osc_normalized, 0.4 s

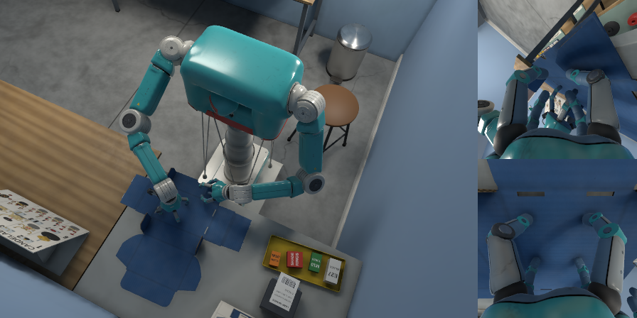R 500 -59 15, 0 0 -100, -76 65 0, 94, tips 0 -55 123, 55 0 123, 0 53 123, -54 0 123. L 377 26 42, 5 -77 -64, -6 64 -77, 41, tips 0 27 123, 27 0 123, 0 -28 123, -27 0 123. Base. Camera 806 362 1435, -40 -18 -90, -45 89 2

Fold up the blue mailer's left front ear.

[0.000, 0.000, 0.000, 0.000, 0.000, 0.000, -0.45, 0.000, 0.000, 0.000, -0.003, 0.000, -0.006, 0.000, 0.015, 0.000, -0.007, 0.000, -0.001, 0.001, 0.003, 0.008, 0.000, -0.004, -0.003, 0.36, 0.000, -0.014, 0.006, -0.016, 0.000, 0.000, 0.000, 0.019, 0.000, 0.014, 0.000, 0.000, 0.000, 0.000, 0.000]
